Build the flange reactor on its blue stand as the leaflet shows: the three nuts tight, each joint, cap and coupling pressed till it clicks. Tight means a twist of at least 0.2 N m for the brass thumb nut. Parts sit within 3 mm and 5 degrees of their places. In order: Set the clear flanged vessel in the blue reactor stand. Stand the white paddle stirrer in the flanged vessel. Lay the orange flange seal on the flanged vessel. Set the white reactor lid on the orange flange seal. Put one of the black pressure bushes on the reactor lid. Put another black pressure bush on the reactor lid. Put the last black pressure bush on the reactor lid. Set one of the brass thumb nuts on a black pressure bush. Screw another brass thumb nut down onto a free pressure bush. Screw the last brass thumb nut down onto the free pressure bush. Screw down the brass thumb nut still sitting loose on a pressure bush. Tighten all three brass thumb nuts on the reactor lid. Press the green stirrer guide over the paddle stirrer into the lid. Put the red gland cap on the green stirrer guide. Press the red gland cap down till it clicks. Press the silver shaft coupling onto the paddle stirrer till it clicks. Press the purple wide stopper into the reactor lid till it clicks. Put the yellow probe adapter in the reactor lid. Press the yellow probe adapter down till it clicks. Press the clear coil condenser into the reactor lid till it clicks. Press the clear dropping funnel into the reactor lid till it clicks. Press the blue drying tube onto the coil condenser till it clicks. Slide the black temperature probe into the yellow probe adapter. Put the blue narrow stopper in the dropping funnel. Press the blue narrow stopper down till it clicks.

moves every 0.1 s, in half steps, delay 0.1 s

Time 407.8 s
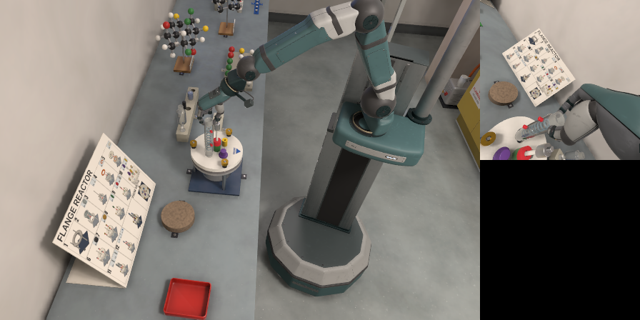C549 R487717485494600507402495481011t515529624i516565625m507545563e594623497

hold
R500496500
R500486500
R500476500
R500474500
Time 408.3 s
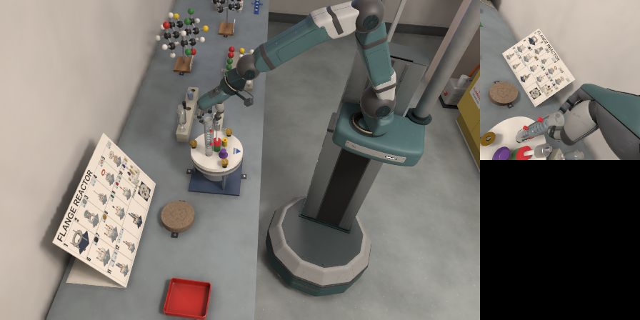C549 R486715485494600507402496481011t515529624i516565625m507545563e595622497

R500482500
hold
hold
hold
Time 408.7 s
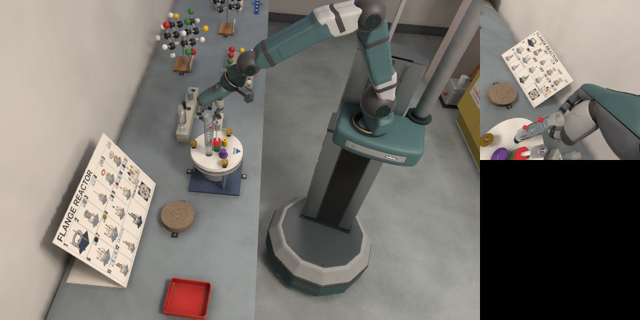C549 R486712485494600507402495481011t515529624i516565625m507545563e596622497

Rt501513497i502487497
Rt501518495i502482494
Rt501519494i502481493
Ri503480493
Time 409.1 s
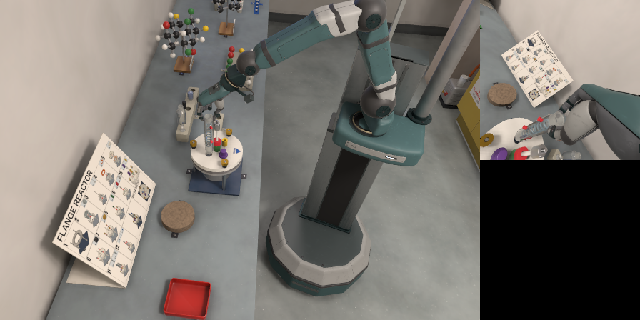C549 R486712485494600507402495481011t515529624i515564625m507545563e596622497

Rt501520494
R500502502
R500504502
R500504502
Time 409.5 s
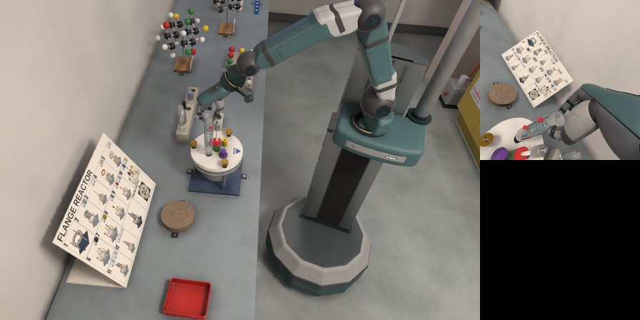C549 R486713485494600507402496481011t515529624i516564625m507545563e596622497

R500504502
R500504502
hold
R498502502
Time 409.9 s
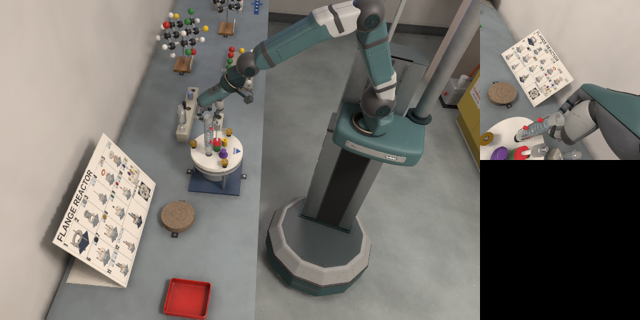C549 R486714485494600508402496481011t515529624i516564625m507545563e595622497

R498504502
R500504502
R500502502
hold
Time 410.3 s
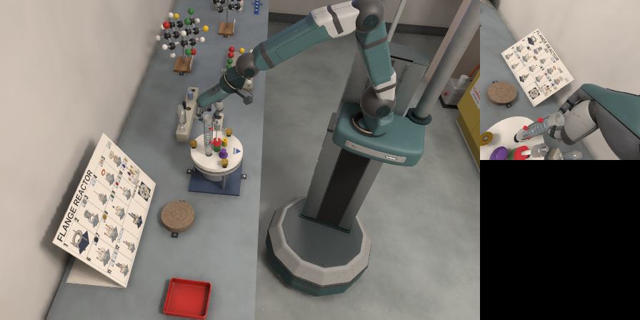C549 R486715486494600508402495481011t515529624i516564625m507545563e595622497

hold
hold
hold
hold
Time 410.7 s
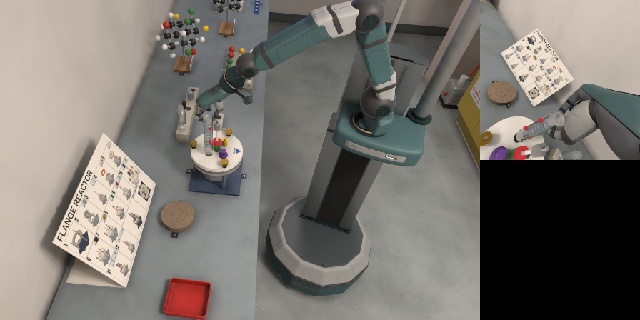C549 R486715486494600508402495481011t515529624i516564625m507545563e595623497

Rt503520494i503481494
hold
hold
hold
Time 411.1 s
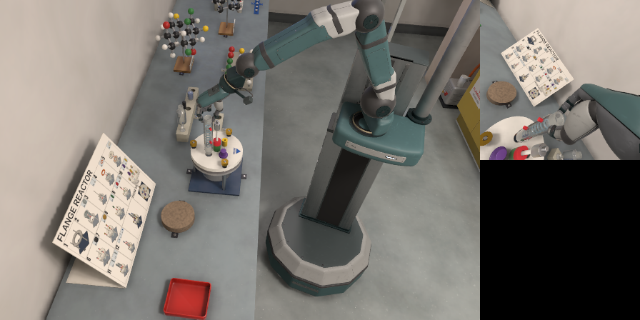C549 R486715486494600508402496481011t515529624i516565626m507545563e595623497

hold
hold
hold
hold
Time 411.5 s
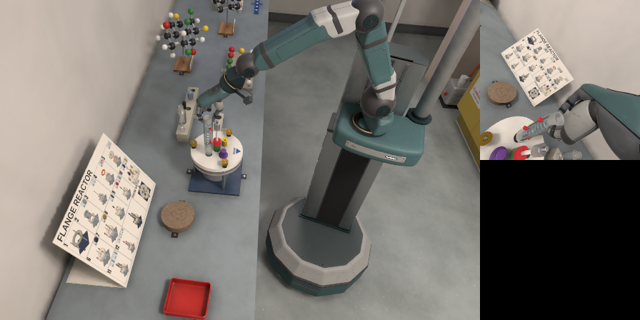C549 R486715486494600508402495481011t515530624i516565626m507545563e595623497

hold
hold
hold
hold
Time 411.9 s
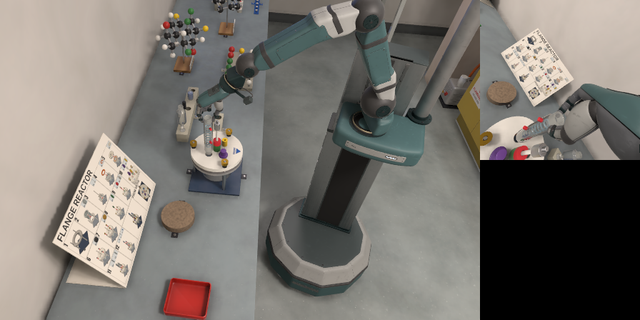C549 R486715486494600508402495481011t515529624i516565626m507545563e595623497

hold
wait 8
R500500500
R500502500
R500504498
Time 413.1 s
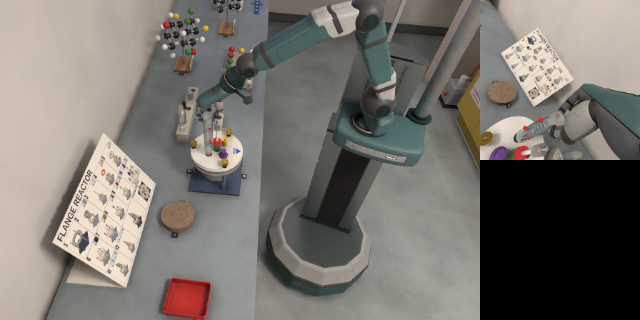C549 R486715486494600508402495481011t515530624i516565626m507545563e595623497

R500504498
R500504498
R500506500
R500508500
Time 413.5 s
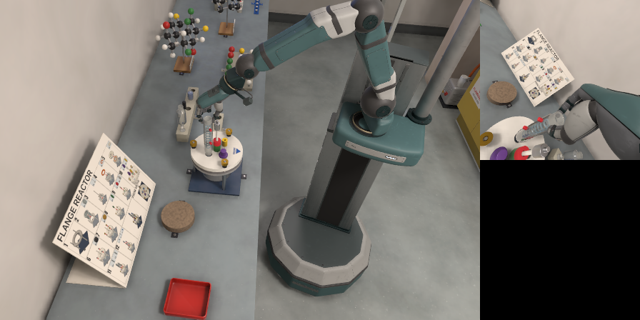C549 R486716485494600508402495481011t515530624i516565626m507545563e594623497

R500510500
R502508500
R502506500
hold
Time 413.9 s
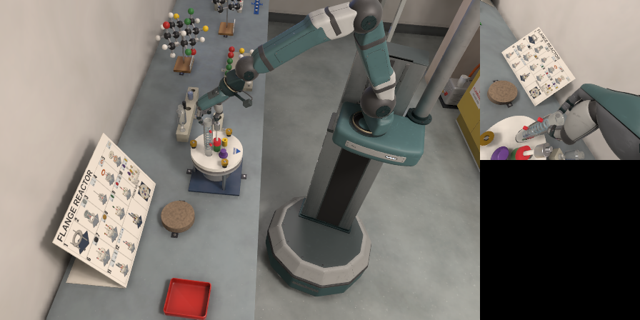C549 R486718485494600508402496481011t515529624i516565626m507545563e593623497

R500500500
hold
R500498500498502500500
R502498502492510501500
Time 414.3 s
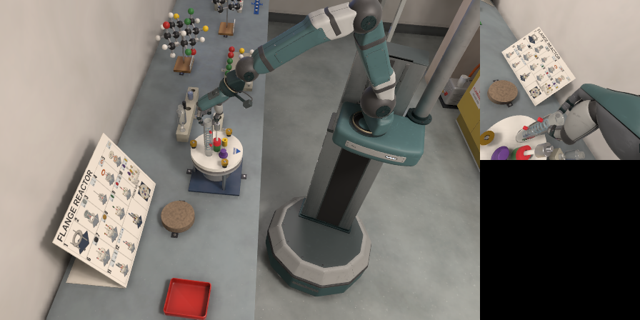C549 R486718485494600508402495481011t515530624i516565626m507545563e593623497

R501500504486518500500
R501500506482524501500
R501500506478528501500
R501500506478530501500
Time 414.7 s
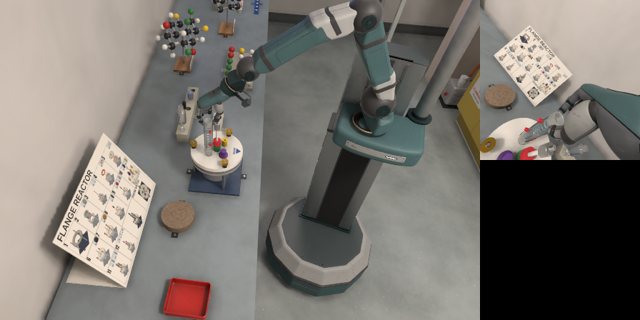C549 R486718486494600498400494496011t515530624i516565626m507545563e594623497

R503500505478530501500
R503502505477528503500
R503502507477528503500
R503500507480526501500
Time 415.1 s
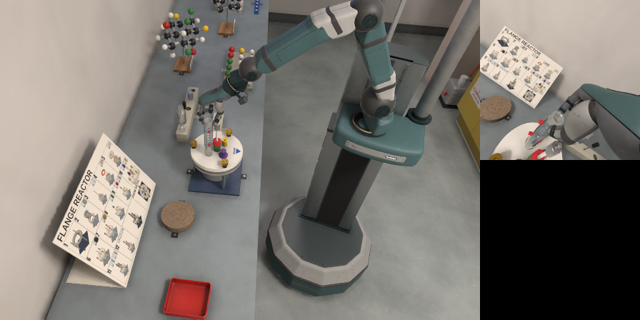C549 R486718486491598483402494517011t515530624i516565626m507545563e595622498

R501500504484520502500
R500500502490512501500
hold
hold
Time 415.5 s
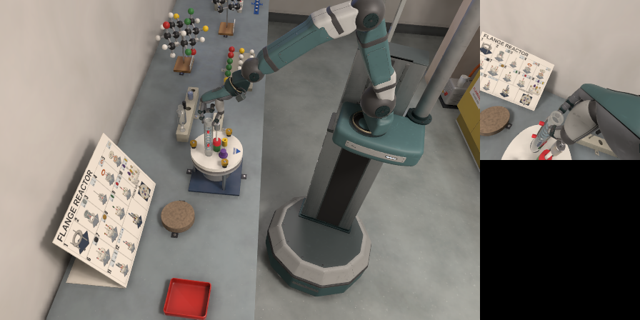C549 R487719487488596474405496530011t515530624i516565626m507545563e595622498

R500508498
R500518498t503519494i502480493
R500522498
R500524498
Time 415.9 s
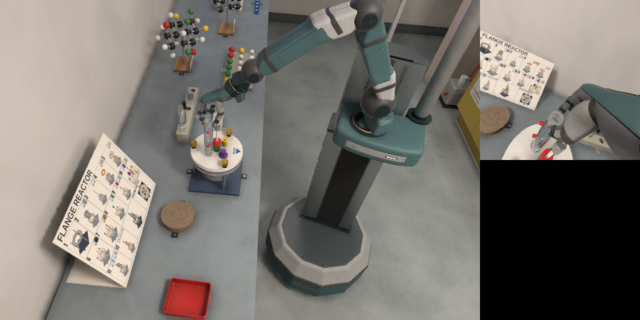C549 R486720487488596474405496530010t516529624i515564625m507545563e594623498

R501532496
R501538496t500519494
R498538498
hold
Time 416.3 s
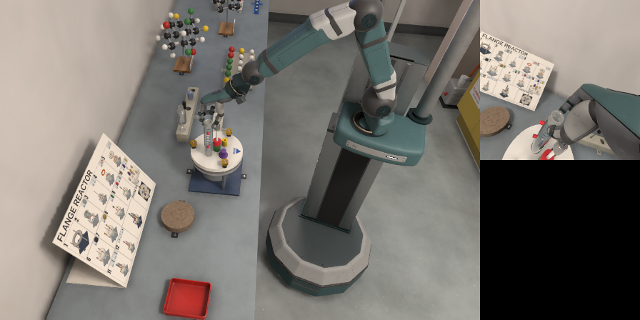C549 R486721487486596474405495530010t517529624i515564625m507545563e593623498

hold
R498528498t500516496i503484495
R500518498t500513497i502486496
R500508500t500512497i502488496
R500500500t500511497i502489497
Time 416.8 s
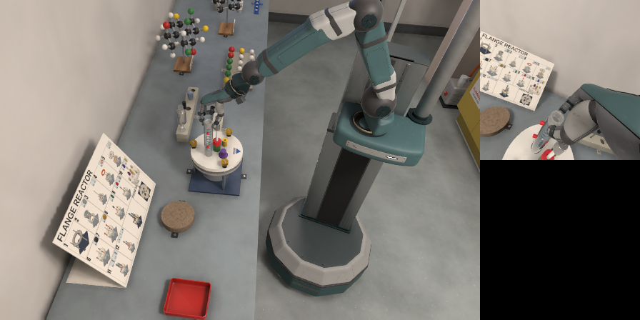C549 R486721487487596474405496530011t516529624i515564625m507545563e594623498

R500492500t500510498
R500486502t500509498i501490498
R500486502
R502488500500500502500i501491498
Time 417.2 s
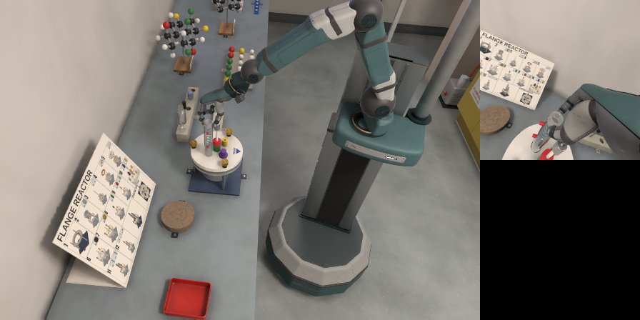C549 R486720487489596474405497530012t516528624i515564626m507545563e595623498

Rt501509498
hold
R500496500t501507498i501493498
Rt500502499i500498499
R500492500t500499500i500501500
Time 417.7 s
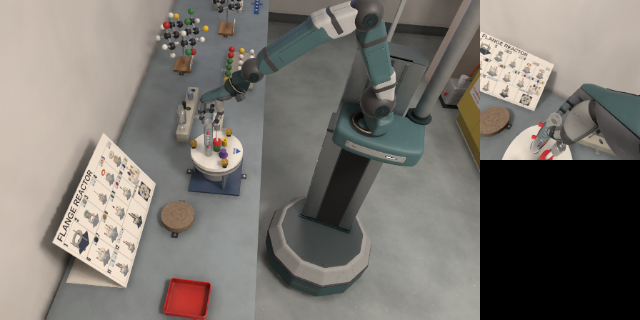C549 R486719487488596474405496530013t515527624i515565626m507545563e595622498

R502472500t500497500i500503500
R502456500t500496500i500505500
R497456508502498500500t500494500i500507500m500498504
R489468517506498499500t500497500i500505500m500499506
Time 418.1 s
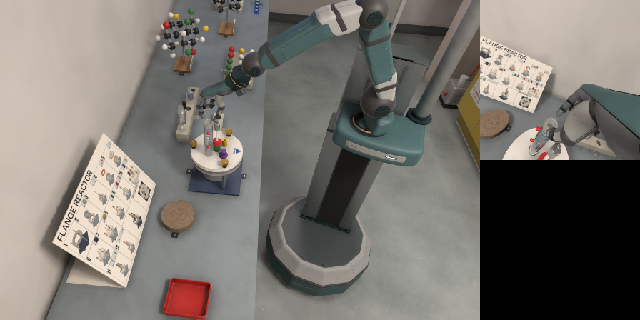C549 R486711487487596475405495530019t515523624i515570626m507545563e598621499

R479492535510494499500t500499500i500502500m500500506
R470512552516492500500m500500506
R464528565520490499500m500500505
R461536571520488499500m500499504
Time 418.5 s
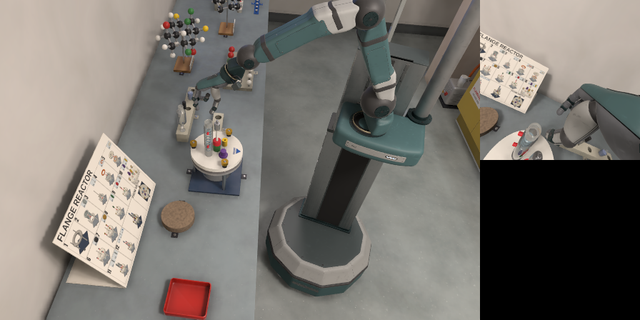C549 R481712497489598484403493524021t515522624i515572626m507544571e593623501

R459540573522488499500m500500502
R459544573522488499500m500500502
R461544571522486499500
R461546573523486497500
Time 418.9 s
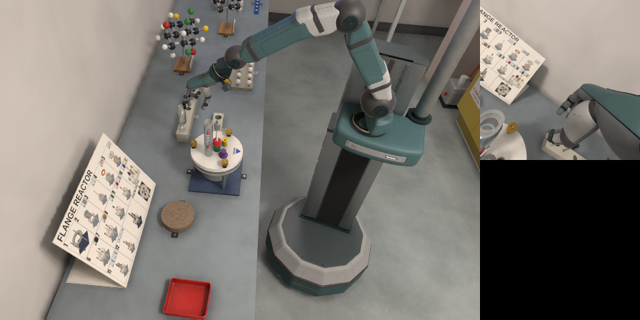C549 R472721512491600499401491513021t515522624i515572626m507544574e583629505

R459546571523486497500
R459548571521486497500
R459550571521486497500
R459550569523484497500
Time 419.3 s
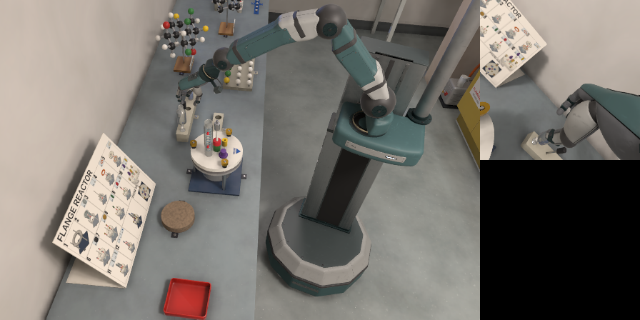C549 R463731527493599513400493502021t515522624i515572626m507544574e572638510

R462550567523484497500
R464548563521486497500
R472538550514490498500
R481528536510492499500
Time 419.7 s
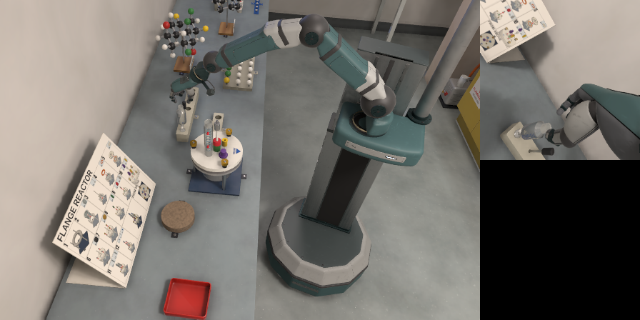C549 R456741540494596526400496491021t515522624i515572626m507544574e564649515

R491514519
R499504506502498500500
hold
hold
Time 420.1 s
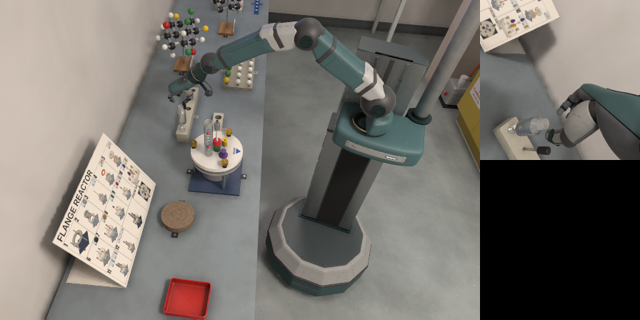C549 R455743542493596528401496489021t515522624i515572626m507544574e562651516

R500506500506494501500
R502516500510490501500
R502528498510490501500
R502534498508492503500
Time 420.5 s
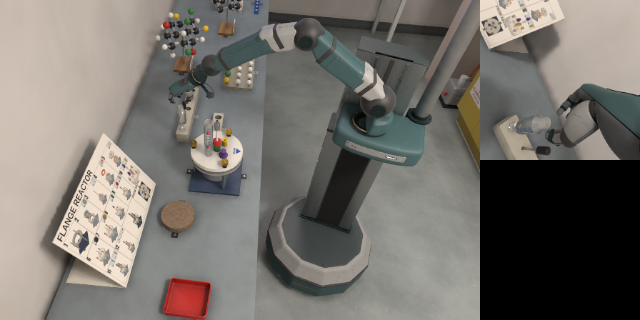C549 R455746542491594532401496483021t515522624i515572626m507544574e562652516

R500538500
R500536500
R500522500
hold
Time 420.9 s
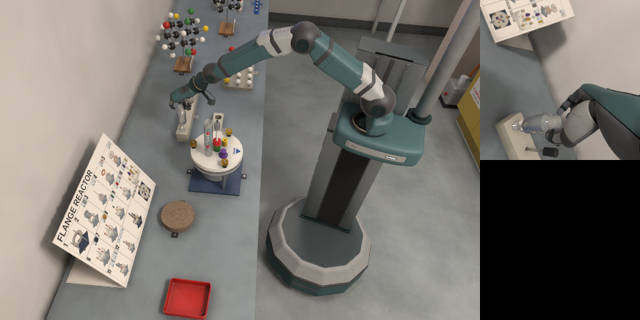C549 R455752542489593534402496481021t515522624i515572626m507544574e560654516

hold
hold
Rt500505500i500494500
R500500500
Rt500505500i500494500
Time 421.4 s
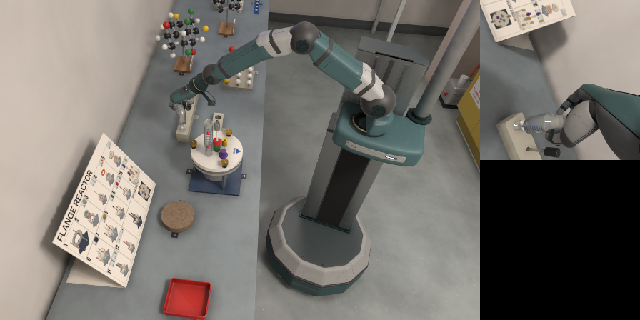C549 R455752542489593534402496482018t515524624i515569626m507544574e560654516

Rt500504500i500494500
Rt500504500i501494500
Rt500504500i501493500
Rt500504500i501493500
